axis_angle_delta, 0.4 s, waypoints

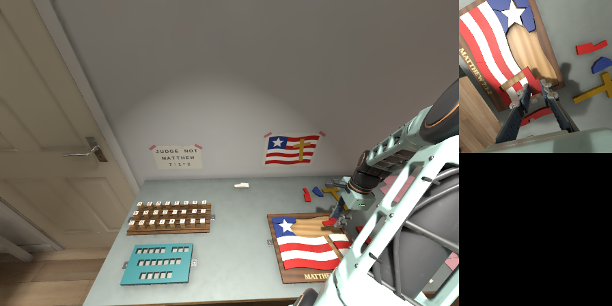R 376 -283 892, 0 0 -100, 99 -11 0, 27. Base. Camera 7 135 1491, 80 0 -60, 0 -100 0

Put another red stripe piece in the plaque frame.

position: -0.6 -2.6 -3.5; rotation: -0.19 -0.04 0.98 2.9; gripper: 1.7
